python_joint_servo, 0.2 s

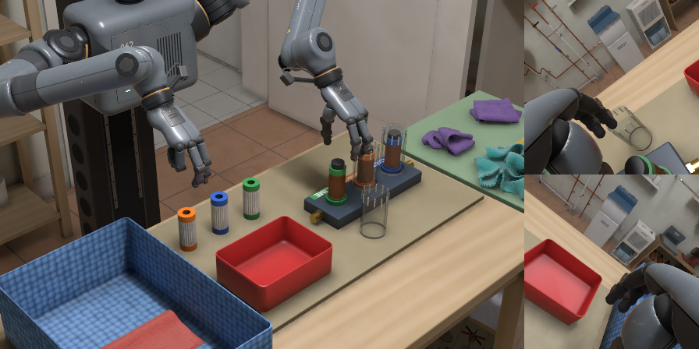R joints 59 81 -36 113 -106 81 -134, 533 -197 1072, 0 -1 -100, 100 0 0, 66, tips 17 5 124, 27 87 125, 6 88 124, -13 40 67. L joints 122 71 -123 120 69 -49 86, 606 161 1019, 1 0 -100, -100 -8 -1, 68, tips 17 -4 124, 27 -89 125, 6 -88 125, -13 -40 66. Torso joints 611. Base. Camera 1737 -1020 1990, -64 54 -54, 65 76 -1
right.servo_j([1.038, 1.419, -0.628, 1.975, -1.852, 1.408, -2.347])
right.gripper.move(0.066)
right.move_thumb(0.017, 0.005, 0.124)
right.move_index(0.027, 0.087, 0.125)
right.move_middle(0.006, 0.088, 0.124)
right.move_ring(-0.013, 0.040, 0.067)
left.servo_j([2.122, 1.238, -2.146, 2.098, 1.199, -0.864, 1.509])
left.gripper.move(0.068)
left.move_thumb(0.017, -0.004, 0.124)
left.move_index(0.027, -0.089, 0.125)
left.move_middle(0.006, -0.088, 0.125)
left.move_ring(-0.013, -0.040, 0.066)
torso.move(0.611)
base.move(0.000, 0.000, 0.000)

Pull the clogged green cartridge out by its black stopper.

right.servo_j([1.035, 1.422, -0.628, 1.975, -1.852, 1.405, -2.349])
right.move_index(0.027, 0.088, 0.125)
right.move_middle(0.006, 0.088, 0.125)
left.servo_j([2.132, 1.268, -2.145, 2.135, 1.206, -0.860, 1.481])
left.gripper.move(0.067)
left.move_thumb(0.017, -0.005, 0.124)
left.move_index(0.028, -0.089, 0.125)
left.move_middle(0.006, -0.089, 0.125)
left.move_ring(-0.013, -0.040, 0.067)
